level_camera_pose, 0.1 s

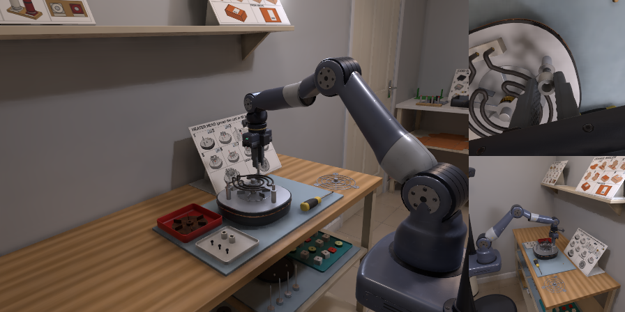R 66 414 1157, 0 100 0, 71 0 70, 19. Base. Camera 571, -2 31 95, 100 5 0
R516603539500600500571500570019 B500500500

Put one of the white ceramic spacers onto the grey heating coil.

R516605539500600500571500570000
